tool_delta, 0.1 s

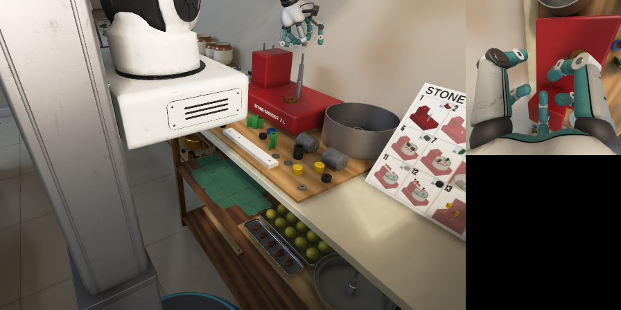R 253 214 1087, 43 90 10, -85 36 40, 53, tips 0 -53 149, 22 -8 130, 16 22 108, -14 19 130, -29 -10 131. Base. Camera 1347, 0 53 85, 100 0 0

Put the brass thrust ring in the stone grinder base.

R512507502494494484499t500504499i502499503m500500501r498503504l497499504
